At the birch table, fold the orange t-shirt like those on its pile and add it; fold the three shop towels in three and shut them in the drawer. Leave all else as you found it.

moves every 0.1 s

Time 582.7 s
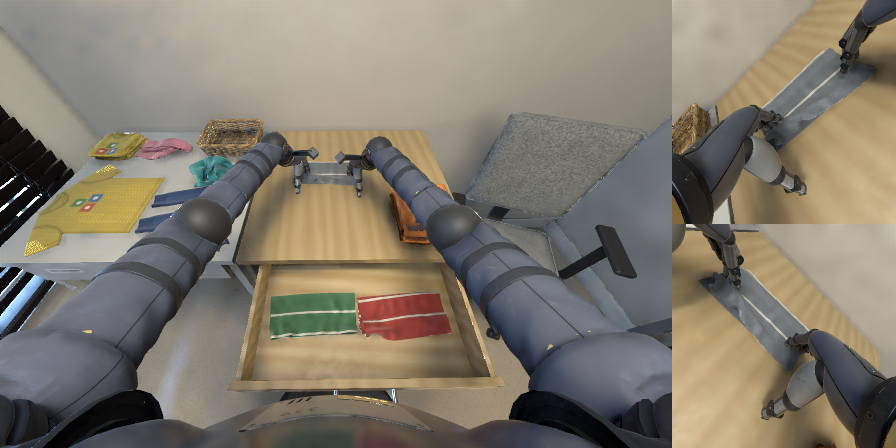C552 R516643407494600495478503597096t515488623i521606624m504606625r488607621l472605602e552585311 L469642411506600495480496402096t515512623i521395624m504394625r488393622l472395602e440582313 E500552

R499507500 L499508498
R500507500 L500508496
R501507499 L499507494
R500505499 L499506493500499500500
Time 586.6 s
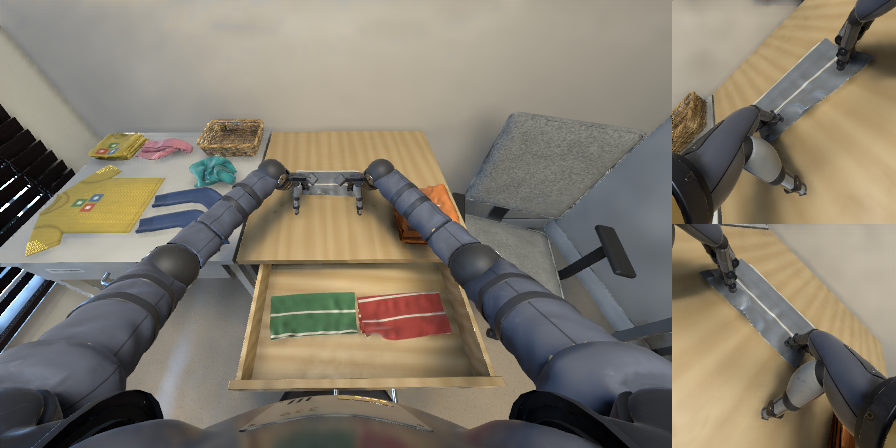C552 R515648392494600497478501598096t515488622i521606624m504607625r488607621l472605602e566602301 L469648393506600498481499402096t515512623i521395624m504392625r488393622l472395602e421600300 E500552

R501506485 L499507485
R501506485m500493502 L500507485m500509502
R501506485 L500507484
R500506485m501494502 L499507484
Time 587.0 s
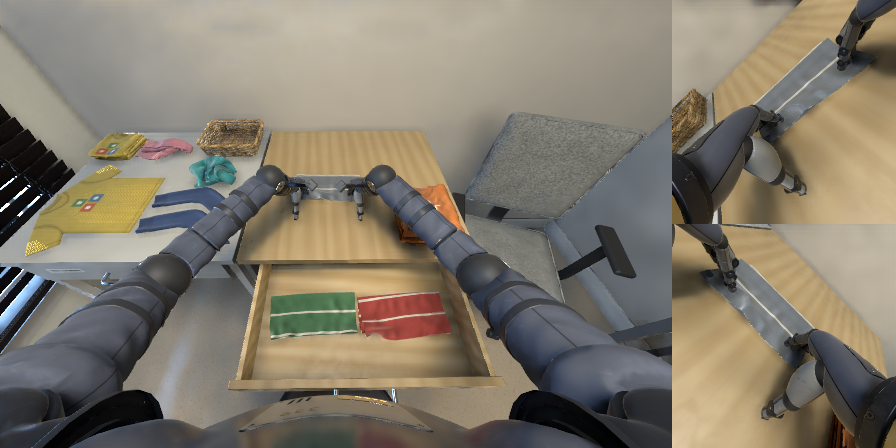C552 R516648386494600497478501598096t515488623i521606624m504606625r488607621l472605602e570605298 L469648387506600498481499402096t515512623i521395624m504393625r488393622l472395602e417603297 E500552

R500506485 L499507485
R501506485 L499507485
R501507485m500494501 L500507484
R501506485 L499507484
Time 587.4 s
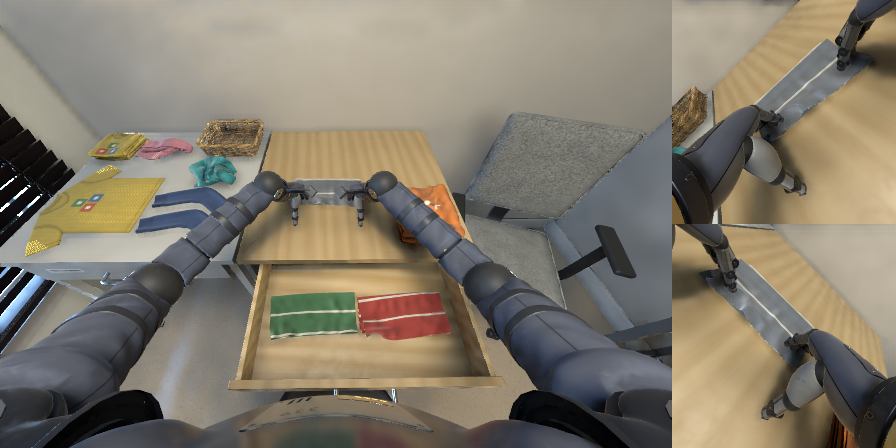C552 R516648380494600497478501598096t515488623i521606624m505606626r488607621l472605602e574608294 L469648381506600498481499402096t515512623i521395624m504394625r488393622l472395602e413605293 E500552

R501506486 L499507485m499507501
R500506489 L500507488
R500506492 L499506492
Rm499495501
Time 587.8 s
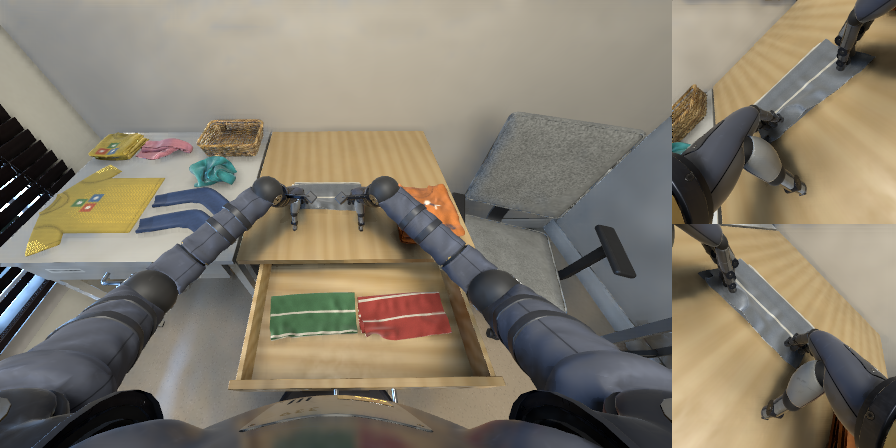C552 R515648375494600497478501598096t515488623i521606624m504606625r488607621l472605602e576609292 L469648376506600498481499402096t515512623i521395624m504395625r488393622l472395602e411606291 E500552

hold
R501506498
L500507498m500505501
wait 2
R501506499498501500500
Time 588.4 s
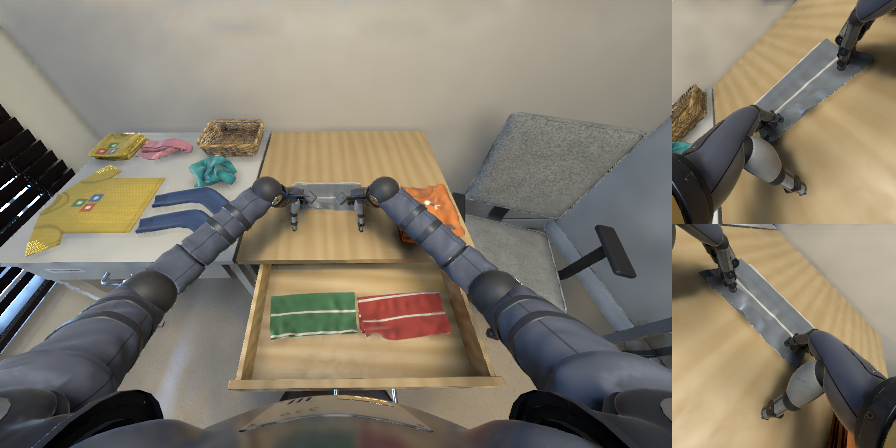C552 R516648375494600497478501598096t515488623i521606624m504606625r488607621l472605602e576609292 L469648376506600498481499402096t515512623i521395624m504395625r488393622l472395602e411606290 E500552

Lm500505502
Lm500504502
hold
Lm501504501
hold
hold
hold
hold
Rm500495501 Lm500503501
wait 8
Lm501503501
hold
Lm500502501
Lm500502501
Rm499495502
hold
hold
hold
hold
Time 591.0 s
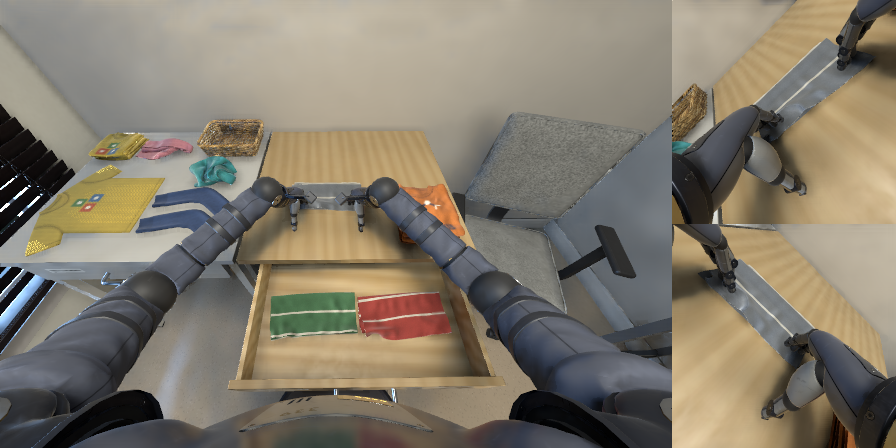C552 R516648375493600498478501598096t515488623i521606624m504607626r488607621l472605602e576610292 L469648376506600498481499402096t515512623i521395624m504394625r488393622l472395602e411606291 E500552

R501506498 L500506497
R501506496m500494501 L500506495
R501506493 L500507493
R501506491 L500506491
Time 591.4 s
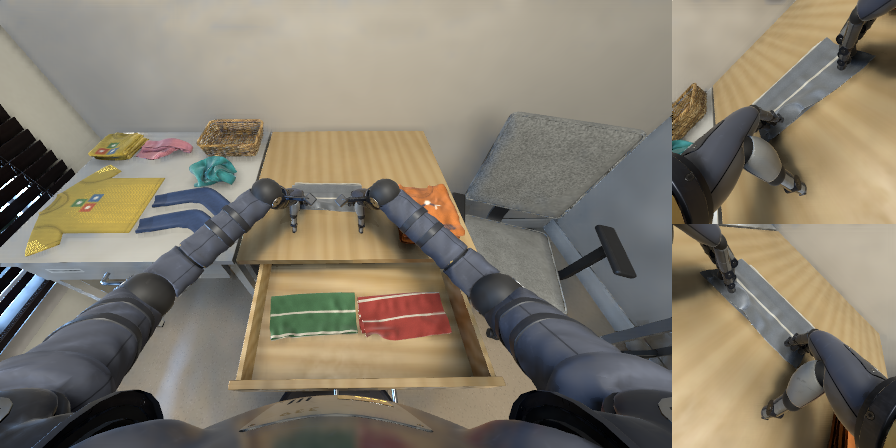C552 R516648373493600498479501598096t515488623i521606624m504607626r488607621l472605602e577610290 L469648374506600498481499402096t515512623i521395624m504390625r488393622l472395602e410607289 E500552

R501505488 L500506488m501506501
R501505486 L500506485m501507501
R501506485 L500506484m501508501
R501506484m500494500 L499506483m500508502
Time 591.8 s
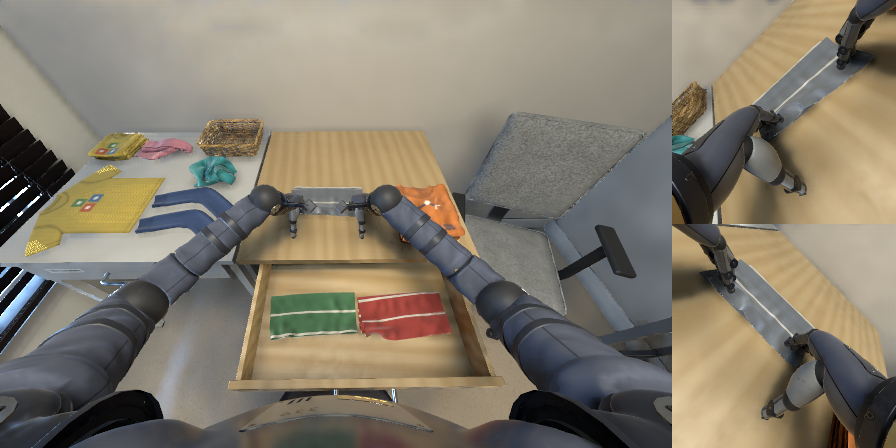C552 R516648368493600498479501598096t515488623i521606624m504606625r488607621l472605602e579612288 L469648368506600498481499402096t515512623i521395624m505392624r488393622l472395602e408608286 E500552

R500505484 L499506483m500508502
R500505484 L500506484
R500505484m500496501 L500506484m500509502
R501505484 L500506483
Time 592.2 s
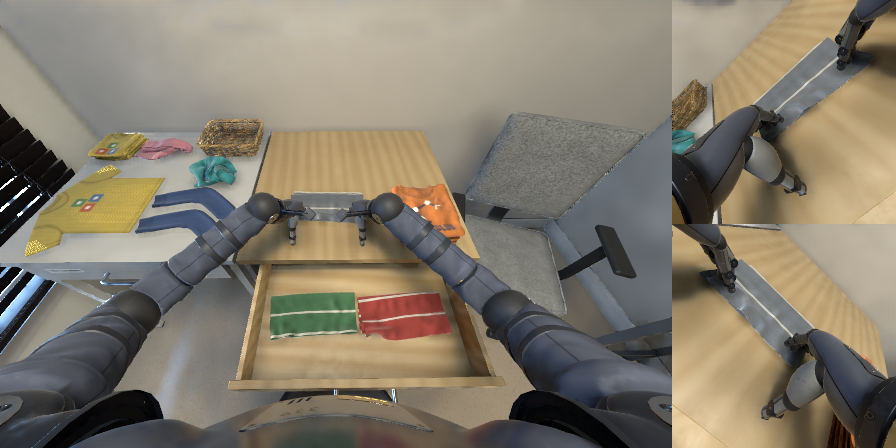C552 R516648361493600497479501598096t515488623i521606624m504605625r488607621l472605602e581614284 L469648362506600498481499402096t515512623i521395624m505392625r488393622l472395602e405610282 E500552

R501505484 L500506483m499509502
R500505484m500496502 L499506483
R500505485m500496502 L499506483
R501506485 L499507484m500508502
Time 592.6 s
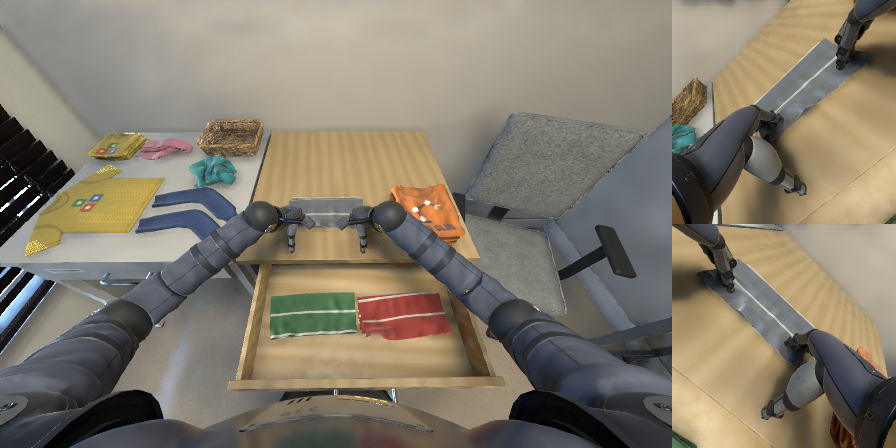C552 R516648355493600498479501598096t515488623i521606624m504608625r488607621l472605602e583616280 L469648355506600498481499402096t515512623i521395624m504394625r488393622l472395602e402611279 E500552

R501506484 L500507484
R500505483 L500506483
R500505484 L500506483
R500506485m500493501 L500506483
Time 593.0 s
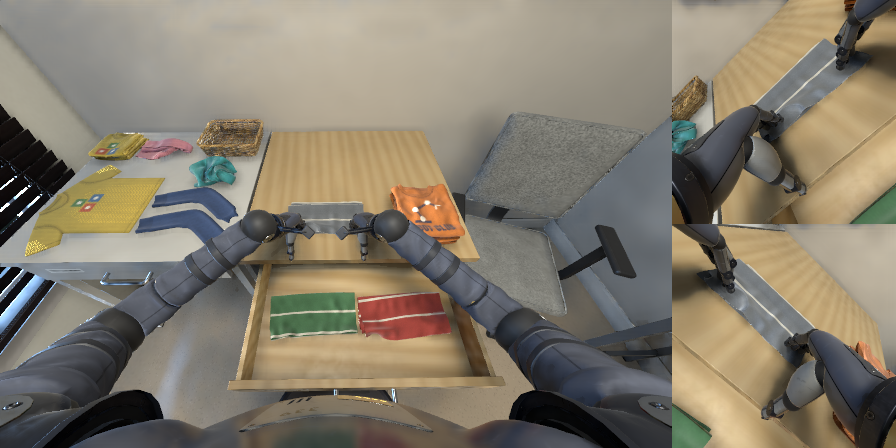C552 R516648349493600498479501598096t515488623i521606624m504608625r488607621l472605602e586617276 L469648349506600498481499402096t515512623i521395624m504394625r488393622l472395602e400612275 E500552

R501506484 L499506483
R501505483m500492501 L499506483
R500505484 L500506483
R500505484m501493502 L500506483
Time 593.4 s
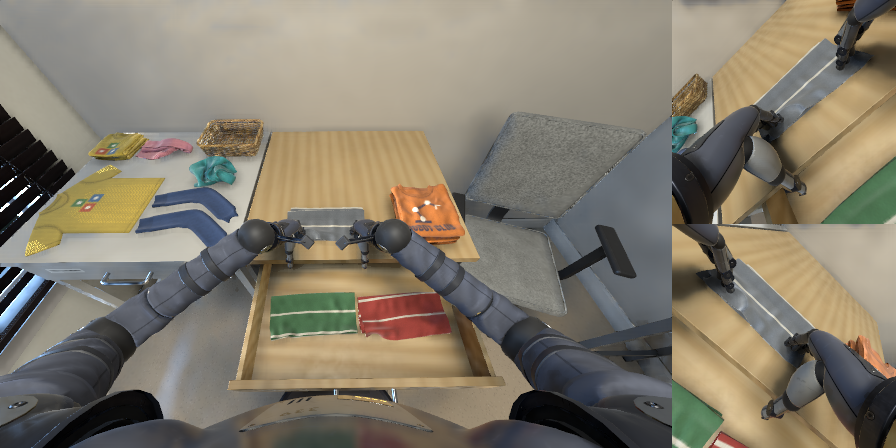C552 R516648342493600498479501598096t515488623i521606624m504606625r488607621l472605602e587618273 L469648342506600498481499402096t515512623i521395624m504394625r488393622l472395602e398612271 E500552

R501505484 L500506483
R501505484 L499506483
R500505484m500493502 L500506483
R500505484 L500506483
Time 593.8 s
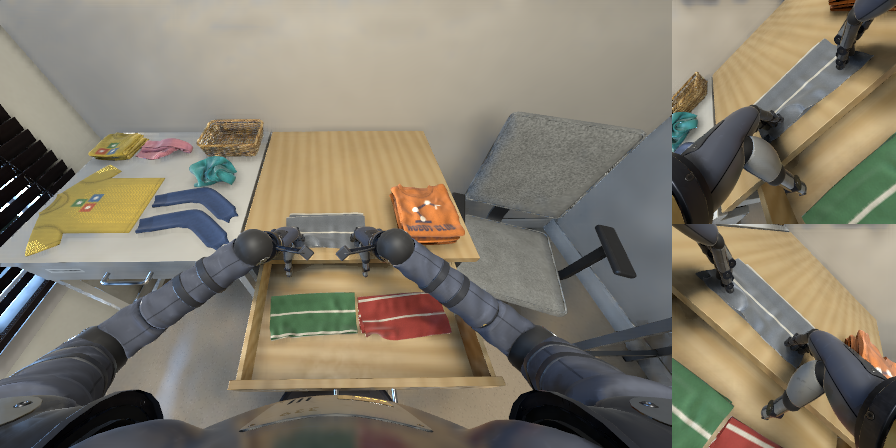C552 R516648336493600498479501598096t515488623i521606624m505607625r488607621l472605602e589619269 L469648336506600498481499402096t515512623i521395624m504394625r488393622l472395602e396613267 E500552

R501505484 L500506483
R501505484 L499506483
R500505484m499492501 L500506483
R500505484 L500506483
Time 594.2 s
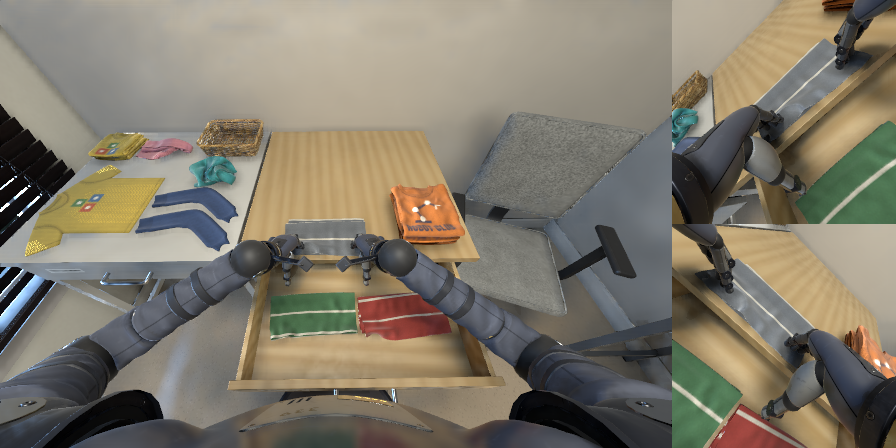C552 R516648329493600498479501598096t515488623i521606624m504606625r488607621l472605602e591620265 L469648329506600498481499402096t515512623i521395624m504394625r488393622l472395602e394613264 E500552

R500505486 L500506485
R501505490 L500505488
R501505493
Rm500494502 Lm500507501
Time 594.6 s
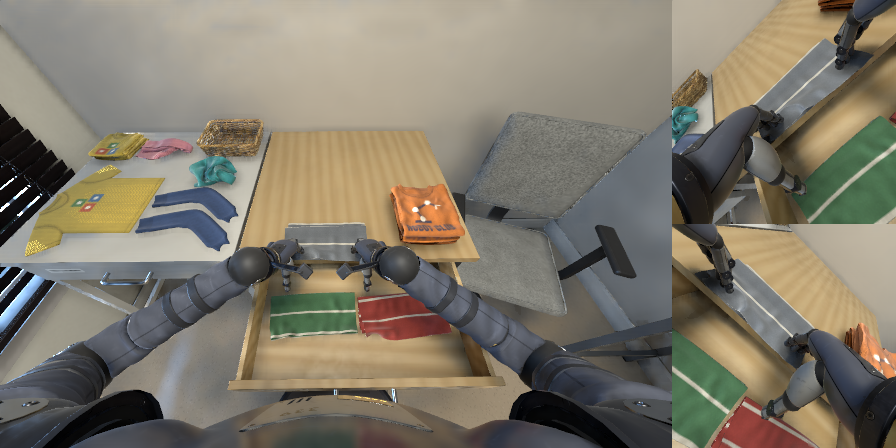C552 R516648326493600498479501598096t515488623i521606624m504605625r488607621l472605602e592621263 L469648326506600498481499402096t515512623i521395624m504394626r488393622l472395602e393614261 E500552

hold
Rm500495502 L499506497
hold
Rm501495501
hold
Lm500506501
hold
hold
Rm500496501
hold
Lm500505502
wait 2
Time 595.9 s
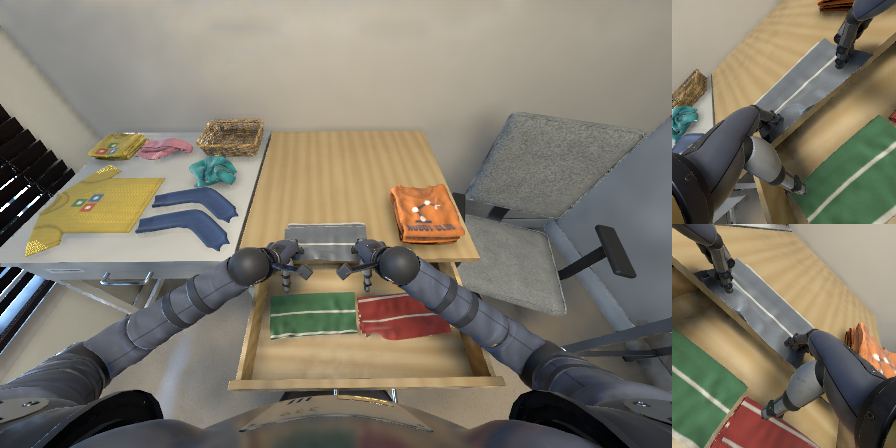C552 R516648326493600498479501598096t515488623i521606624m504606625r488607621l472605602e592621263 L469648326506600498481499402096t515512623i521395624m504394625r488393622l472395602e393614261 E500552

Rm500496501
hold
hold
hold
hold
Rm500496501
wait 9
Rm500497501
Lm500505501
hold
hold
L500505499
hold
hold
Rm501496502
hold
hold
Lm501504501
hold
hold
Rm500497501
R500504499
R500504497 L500505497
R500504496 L500505495
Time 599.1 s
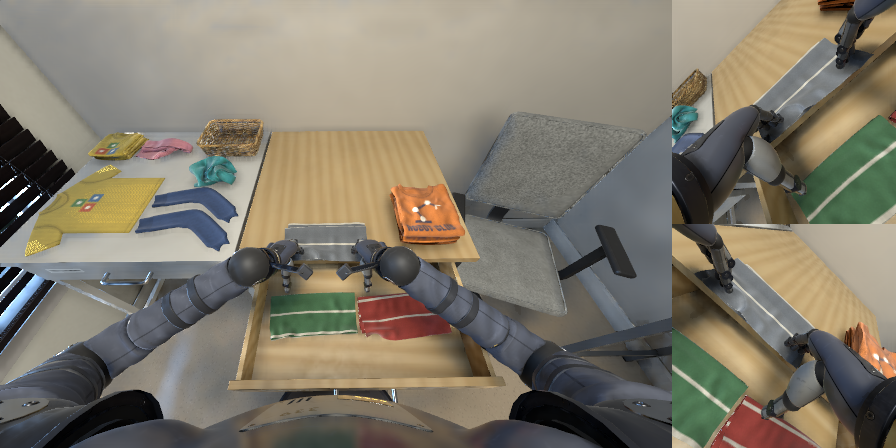C552 R516648325494600497479501598096t515488623i521606624m504607626r488607621l472605602e592621262 L469648325506600498481499402096t515512623i521395624m504393625r488393622l472395602e393614261 E500552

R500504493m500496500 L500505492
R500504491 L499505490m500505502
R500504491 L499504490
R500504492m501495501 L500504490
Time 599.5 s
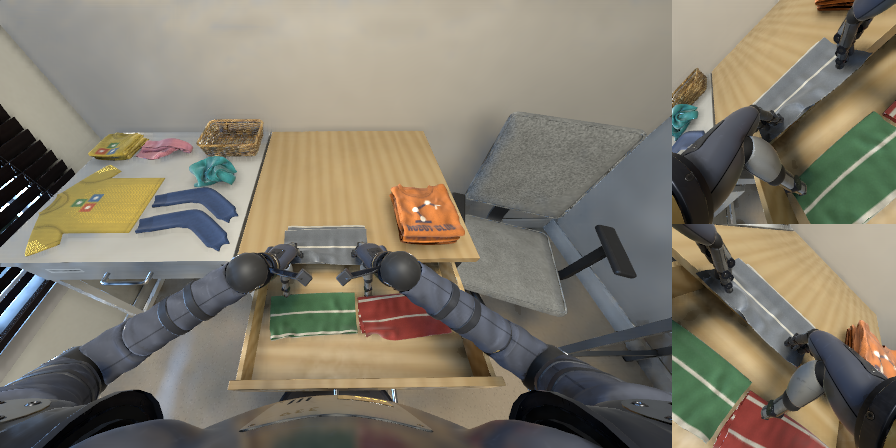C552 R516648322493600497479502598096t515488623i521606624m504608625r488607621l472605602e592621261 L469648322506600498481499402096t515512623i521395624m504392625r488393622l472395602e392614259 E500552

R500504494 L500505492m500507502
R500504495m500494501 L500505493m500508502
R500504496
Lm500509501
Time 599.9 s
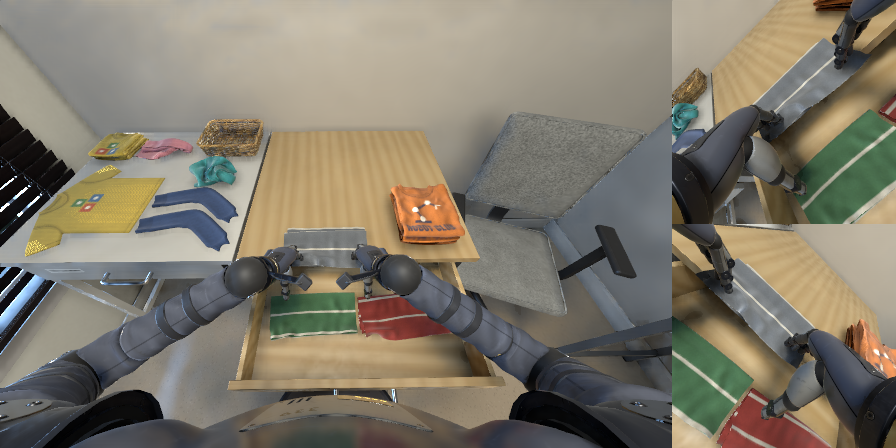C552 R516648321493600497479501598096t515488623i521606624m504607625r488607621l472605602e593621260 L469648320506600498481499402096t515512623i521395624m504392625r488393622l472395602e392614258 E500552

Rm500494502
Lm499509501
hold
hold
hold
hold
Lm500506502
hold
hold
hold
hold
hold
Lm500505501
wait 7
Rm499494501 Lm500504501
hold
Rm499494502
hold
hold
hold
Rm500495501
hold
hold
Lm499504502
hold
hold
